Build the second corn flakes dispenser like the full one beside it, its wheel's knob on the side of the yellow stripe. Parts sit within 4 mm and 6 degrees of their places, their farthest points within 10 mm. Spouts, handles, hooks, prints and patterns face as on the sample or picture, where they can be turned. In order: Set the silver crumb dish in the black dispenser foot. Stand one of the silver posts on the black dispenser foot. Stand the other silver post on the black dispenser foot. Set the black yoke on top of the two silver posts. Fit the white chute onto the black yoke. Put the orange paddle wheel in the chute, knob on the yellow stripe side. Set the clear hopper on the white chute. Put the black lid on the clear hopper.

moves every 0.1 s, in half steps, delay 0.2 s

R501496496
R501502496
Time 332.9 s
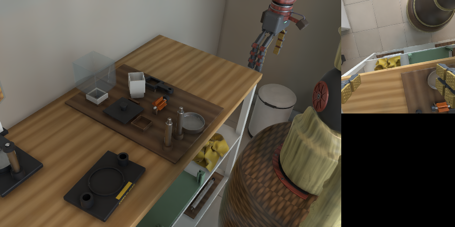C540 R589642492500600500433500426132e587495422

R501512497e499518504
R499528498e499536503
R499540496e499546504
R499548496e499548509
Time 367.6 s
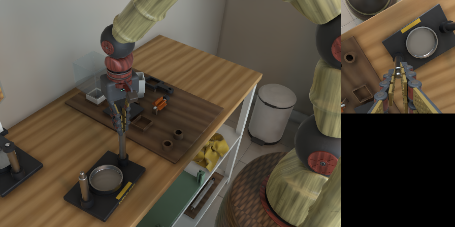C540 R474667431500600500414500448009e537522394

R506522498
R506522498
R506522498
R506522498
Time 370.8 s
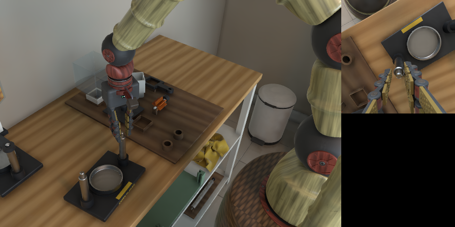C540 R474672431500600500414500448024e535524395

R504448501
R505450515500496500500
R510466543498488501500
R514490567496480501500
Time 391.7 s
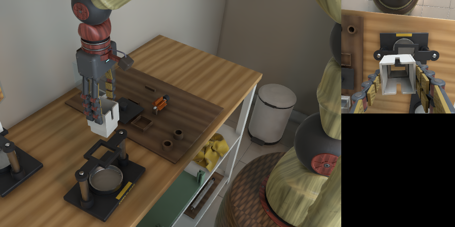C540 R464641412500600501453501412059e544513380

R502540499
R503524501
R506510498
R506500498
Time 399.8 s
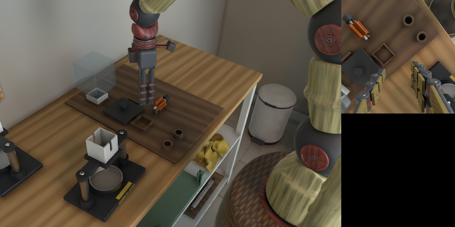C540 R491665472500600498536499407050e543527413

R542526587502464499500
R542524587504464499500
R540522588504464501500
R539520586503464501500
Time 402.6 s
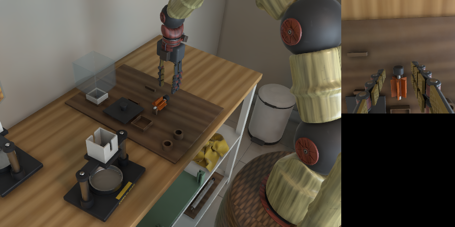C540 R509688514500600500583500444050e545551443

R501536497502500499465
R501524497
R501512496
R501504496501500502500
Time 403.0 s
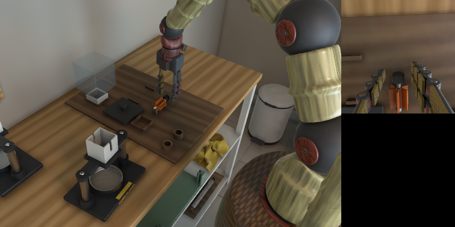C540 R510697514501600500583499444050e544556445

hold
hold
hold
R499496498
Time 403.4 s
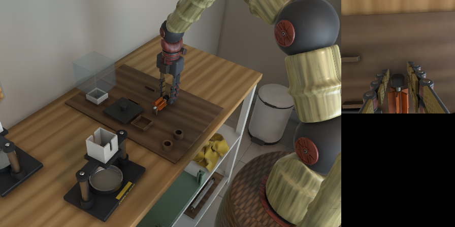C540 R510699513500600500583500444026e544556446

hold
hold
R499482498
R499466498
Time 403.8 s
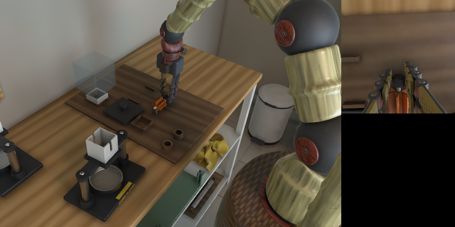C540 R510699513500600500583500445024e544557446

R499452492500502500500
R496446482500506500500
R490446463500512500500
R482450441499520498500
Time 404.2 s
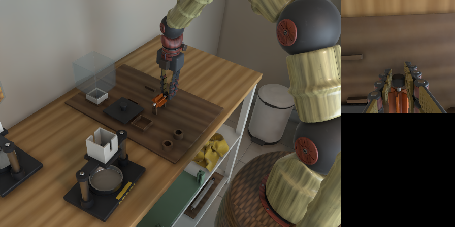C540 R509691512500600500582501443024e545550442

R475456420499528498500
R472458408500532500500
R469462401498534501500
R469460401498536501500
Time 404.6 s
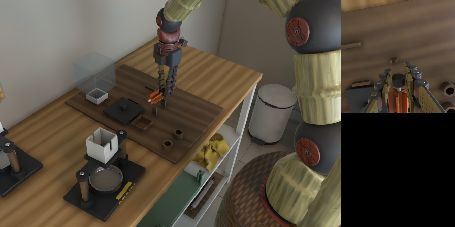C540 R505682499500600501572501430024e544540431

R472460402497536499500
R472456404498534501500
R470452404498534501500
R471448406498534501500
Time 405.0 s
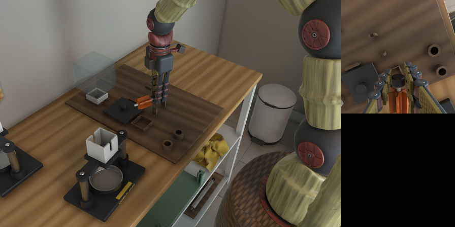C540 R497673476500600501548501412024e544530416

R472446408498532501500
R472446410498532501500
R472444410498532501500
R472444410498532501500
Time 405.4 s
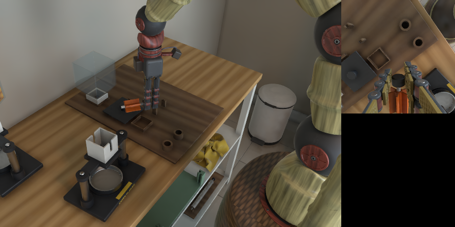C540 R491664458500600502528502404024e546521402

R472444408496534501500
R474446408496534501500
R472446410498532501500
R474448410497532499500
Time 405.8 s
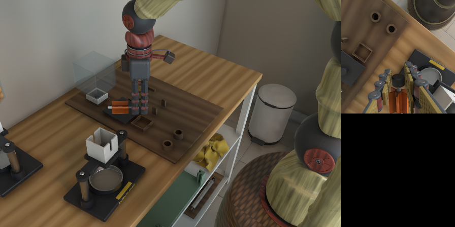C540 R484651435500600501500501400024e550514389

R472448408498534501500
R471452406498534501500
R473458406498534501500
R472468408498534501500
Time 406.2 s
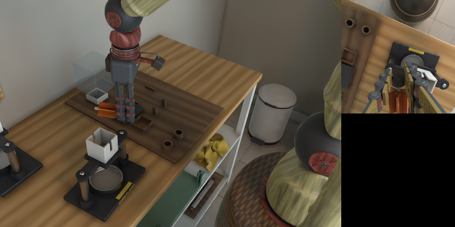C540 R478641415500600502475502403024e555510379

R475494420496530501500
R480522439496522501500
R489542466498512501500
R496548489498506501500
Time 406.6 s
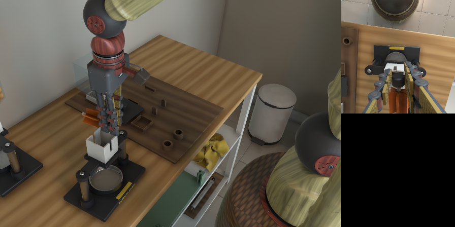C540 R472640398500600501455501411024e554510374

R502540499
R504526501
R504510499
hold
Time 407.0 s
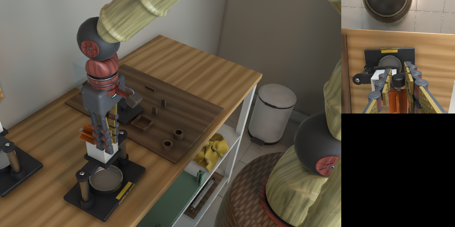C540 R471648397500600500452500412024e549512375

hold
hold
hold
hold
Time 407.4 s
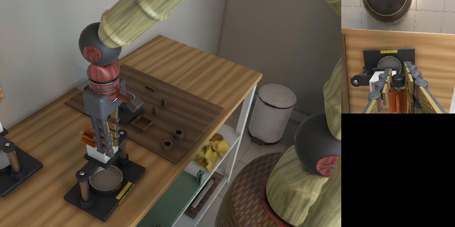C540 R471649396500600500452500412024e548512375

R505496503
R506496504
hold
hold
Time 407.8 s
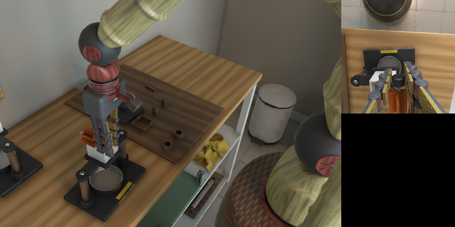C540 R471649397500600500452500412024e549512375

hold
R509498508
R515496518
R520496529501498502500
R523498532
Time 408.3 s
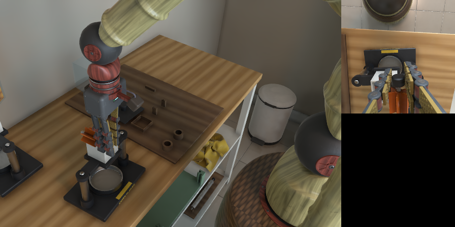C540 R472649398500600500452500412024e549512375

R518500523
R511500513
R506498506
hold
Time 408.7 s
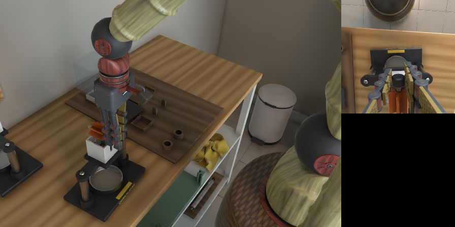C540 R476650404499600500453500412024e551512377

hold
hold
hold
R503500501
R503504501
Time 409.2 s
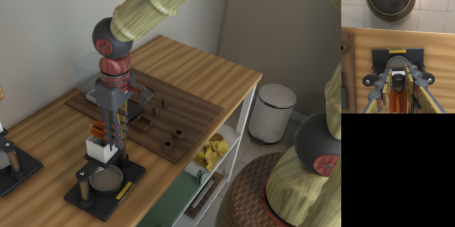C540 R476650404500600500453500412024e551512377

R504508499
R504508499
R504508499
R503506501
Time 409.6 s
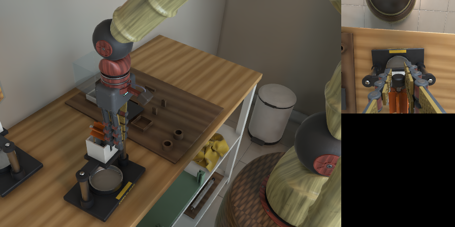C540 R476652404500600500453500412024e550513377

R503508501
R503508501
R504508499
R504506499
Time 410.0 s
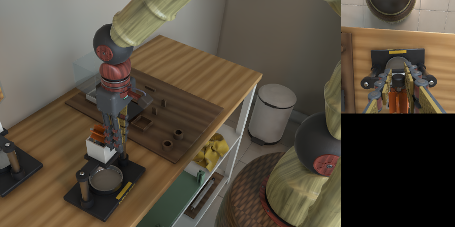C540 R476654404500600500453500412024e548514378

R504508501
R503508501
R503508501
R502506499
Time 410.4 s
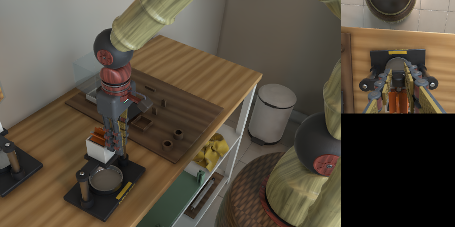C540 R476657404500600500453500412024e547514378

R504508499
R504508499
R504508501
R503508501
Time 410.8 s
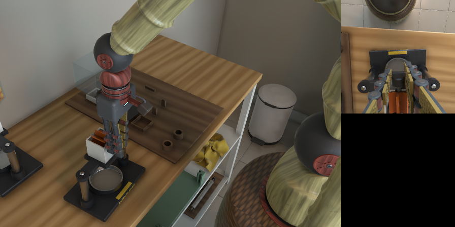C540 R476659404500600500453500412024e545515379

R503508501
R502506499
R502506499
R504508501
